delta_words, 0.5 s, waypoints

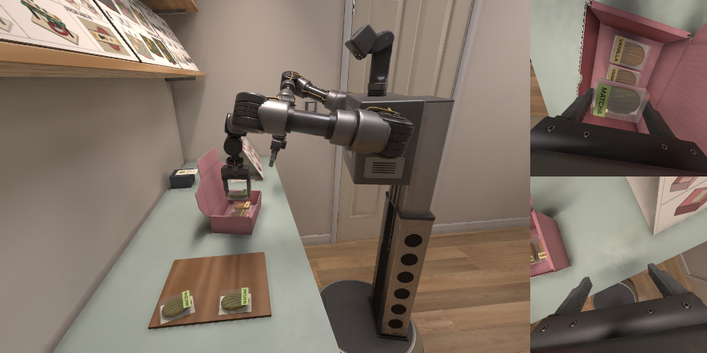R 21 391 1183, -25 97 5, 17 0 98, 99. L -133 440 919, 0 100 0, -99 0 11, 81. Base. Camera 552, -2 37 93, 100 5 0

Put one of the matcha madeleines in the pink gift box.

R right 0 L right 1 down 5 away 61 cw 1 close 6
